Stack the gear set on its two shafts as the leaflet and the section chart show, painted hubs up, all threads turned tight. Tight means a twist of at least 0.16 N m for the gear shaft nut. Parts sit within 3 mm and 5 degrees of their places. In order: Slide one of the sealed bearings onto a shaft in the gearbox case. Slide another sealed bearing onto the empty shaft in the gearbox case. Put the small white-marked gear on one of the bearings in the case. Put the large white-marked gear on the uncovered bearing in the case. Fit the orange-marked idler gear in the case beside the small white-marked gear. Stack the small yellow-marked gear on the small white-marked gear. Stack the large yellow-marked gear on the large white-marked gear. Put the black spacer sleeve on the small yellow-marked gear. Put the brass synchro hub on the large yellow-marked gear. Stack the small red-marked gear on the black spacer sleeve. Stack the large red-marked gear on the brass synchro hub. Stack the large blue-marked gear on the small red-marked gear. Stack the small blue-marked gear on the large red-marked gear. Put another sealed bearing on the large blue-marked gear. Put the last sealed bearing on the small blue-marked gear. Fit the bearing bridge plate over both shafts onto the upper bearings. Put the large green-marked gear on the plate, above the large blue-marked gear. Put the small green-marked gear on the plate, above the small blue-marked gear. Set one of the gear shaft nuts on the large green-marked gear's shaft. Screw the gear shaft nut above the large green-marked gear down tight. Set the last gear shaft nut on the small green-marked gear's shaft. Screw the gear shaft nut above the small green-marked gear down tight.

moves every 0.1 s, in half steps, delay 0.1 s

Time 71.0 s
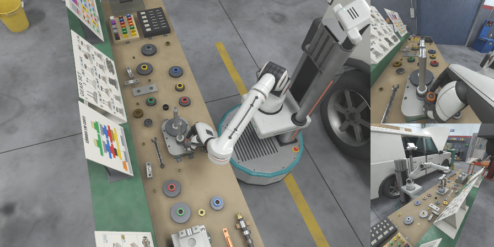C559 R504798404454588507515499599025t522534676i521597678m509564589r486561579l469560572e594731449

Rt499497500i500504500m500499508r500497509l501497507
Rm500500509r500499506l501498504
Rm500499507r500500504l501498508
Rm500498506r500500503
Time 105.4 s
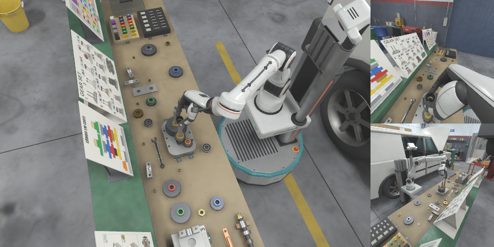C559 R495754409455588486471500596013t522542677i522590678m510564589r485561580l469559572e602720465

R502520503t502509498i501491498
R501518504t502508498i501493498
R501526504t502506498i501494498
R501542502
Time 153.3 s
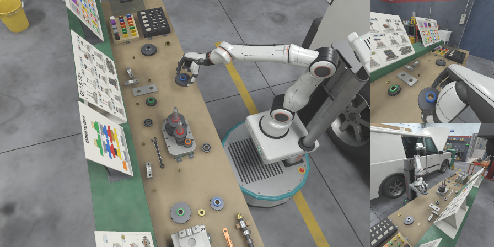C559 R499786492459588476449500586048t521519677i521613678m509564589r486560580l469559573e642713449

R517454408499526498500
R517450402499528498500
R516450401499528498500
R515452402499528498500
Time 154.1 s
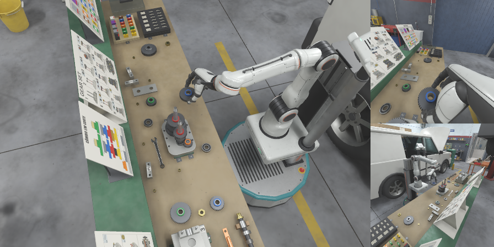C559 R505767451452588497491499600048t521519677i521613678m509564589r486560580l469559573e639712459

R508454400496524498500
R502454399496522498500
R496452404499520498500t504529495r500501499
R484456408499518498500
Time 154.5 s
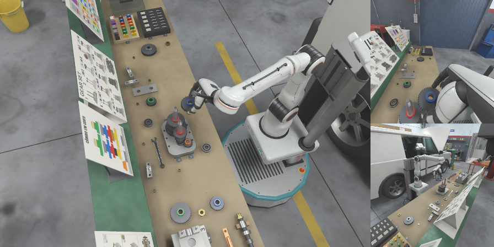C559 R507757430453588506511500599048t521519677i521613678m509564589r486560580l469559573e623712451

R470460417499514498500
R461474437497510500500
R458486457
R467498475
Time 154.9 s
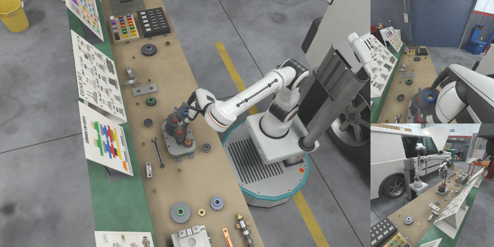C559 R501749412455588511523500597048t522519677i521612678m509564589r486561579l469559572e605716436

R480506488
R492504496
hold
R501496502
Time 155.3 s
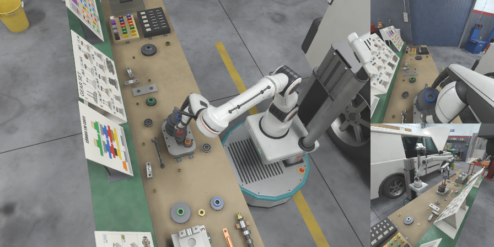C559 R496750408455588511523500597048t522519677i521612678m509564589r486561579l469559572e600719431

hold
hold
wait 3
R504494505
hold
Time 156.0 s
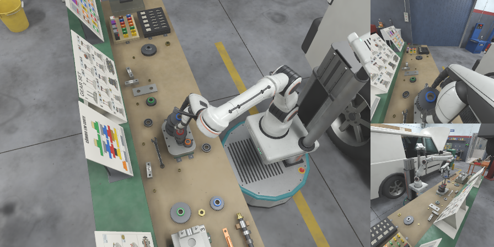C559 R495750408454588510523500597048t522519677i521612678m509564589r486561579l469559572e600719431

R502494506
hold
R502496503
hold
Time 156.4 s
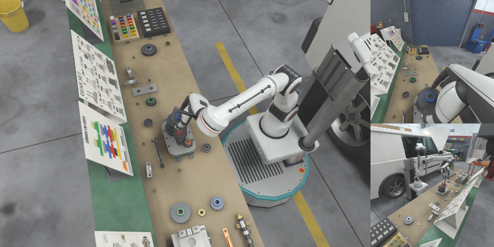C559 R495750409454588510523500597048t522519677i521612678m509564589r486561579l469559572e600719432

R502500503
R501510502
R501514502
R502514503
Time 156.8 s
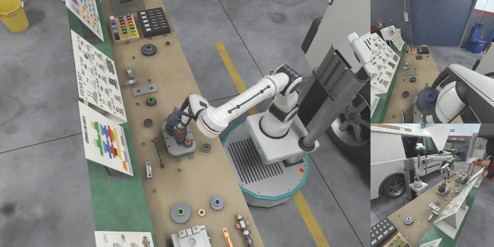C559 R495752409454588511523500597048t522519677i521612678m509564589r486561579l469559572e601719432

R502514503
R504518502
R502518503
R504516502
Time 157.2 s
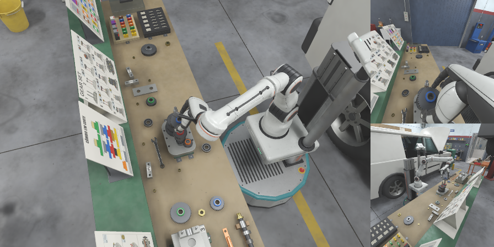C559 R495757409454588511523500597048t522519677i521612678m509564589r486561579l469559572e601718432

R502520503
R502534503t501529495
R502544503
R502548503
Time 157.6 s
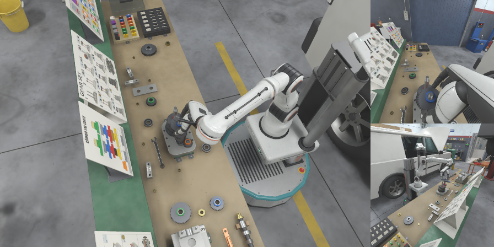C559 R495764409454588511523500597048t522519677i520612678m509564589r486561579l469559572e602718433

R502542503
R502534503
R502522503
R502514503i504473496
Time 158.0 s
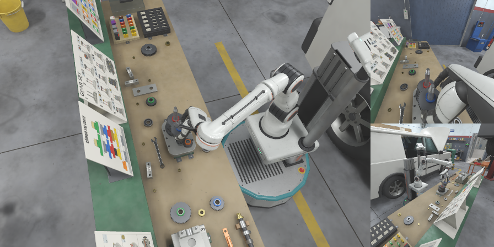C559 R495774409454588511523500597048t521519677i521612678m509564589r486561579l469559572e602718433

R502508503t501514499i501487499
Rt500499500i499500500
Ri499501500
Rt500499500i500501500
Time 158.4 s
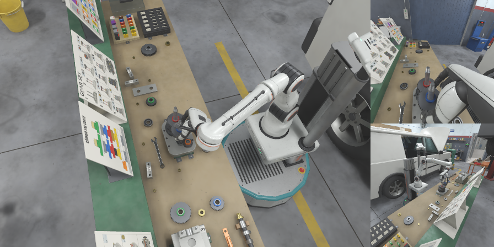C559 R495775409454588510523501597050t521517677i520613678m509564589r486561579l469559572e603718433

Rt500499500i501502500
Rt500497500i500503500
Rt500493500i500508500m500498507r500499502l500500503
Rt500494500i500506500m500497510r500497509l500499505
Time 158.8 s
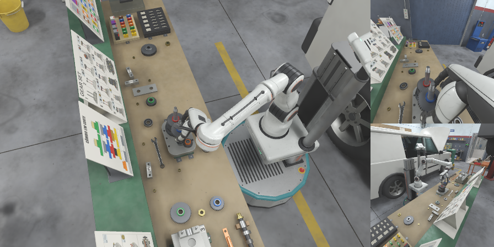C559 R495776409454588510523500597054t521514677i521616678m509564589r486561579l469559573e602718433

Rt500497500m500499512r500498506l502496506
Rt500501500i501501500m500500509r500499504l501497507
Rm500501506r500498505l500500504
Rl500501504
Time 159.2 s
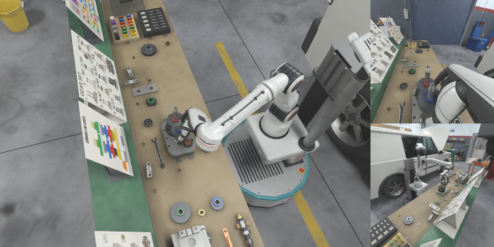C559 R495776409454588510523500597060t521511677i521622678m509562603r486558587l470556580e602718433

Rr500498504l500500503
Rm500500501r500500503
hold
R504488502r500501502l501499501
R510472500
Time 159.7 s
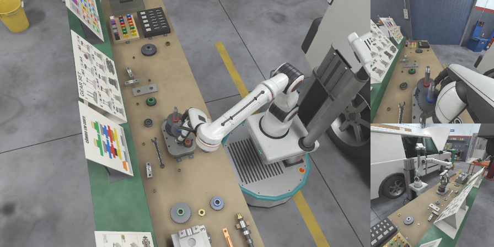C559 R495776409454588510523500597059t521511677i521622678m509562605r486556593l469556584e602718433

R526456495
R546448487502496499500
R560462463500492500500
R563490435500488500500
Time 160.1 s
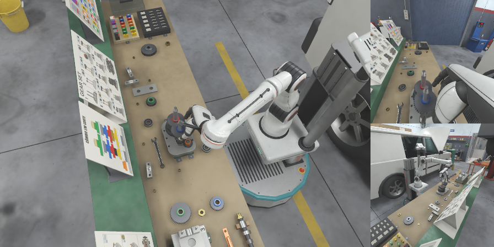C559 R501767407454588510521500598059t521511677i521622678m509562605r486557594l470555585e606716435

R561512416502484499500t500504500i500495500
R556524410502482499500
R552528411500480500500t500504500i500495500
R549528410497478500500t500504500i500497500
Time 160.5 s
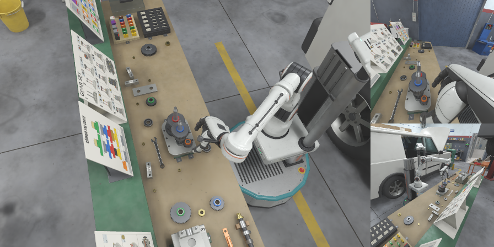C559 R514768389453588506511499599055t521514677i521618678m509562605r486557594l470555585e610716432

R549530410497476500500i500496500
R548532412499476498500t501512499i501487499m500500497r499501497l500501497
R546532410499476498500t500501500i500498500m499500500r499500500l500501500
R544532410497476500500i500503500m500500501r500500501l500500501
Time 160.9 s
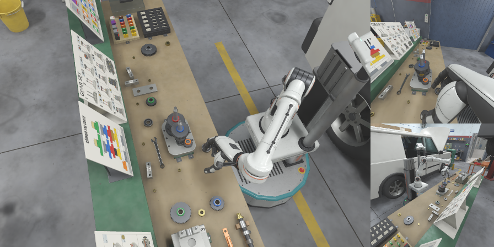C559 R524775369453588498494499600046t522519677i522611678m509562605r486557593l470555584e612717427

R545534409497476500500
R546534410497478500500
R544534414497480500500
R543536415499482498500
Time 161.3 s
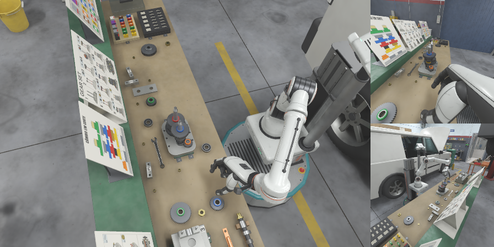C559 R534783348454588491478499597048t522518677i522614678m509562606r486557594l470555585e614720418

R537532425499486498500
R529528439496492498500
R521524458
R511520476
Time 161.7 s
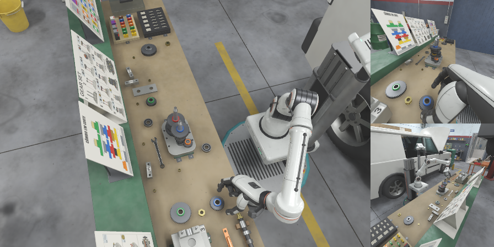C559 R541790331455588487469499595049t522518677i522614678m509562606r486557594l470555585e615725408

R507512489
R503504498
R500498500500498500500
hold
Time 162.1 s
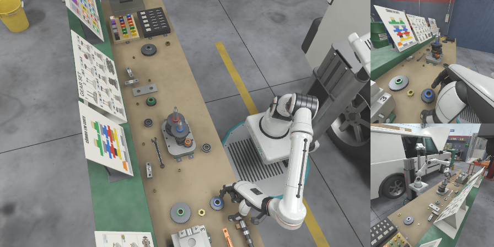C559 R543793327456588485469500595049t522518677i522614678m509562606r486557594l470555585e615727405

hold
hold
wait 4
R490508513t500502500i500499500
R481518525t500506500i500495500m500500499r500500499l501500499
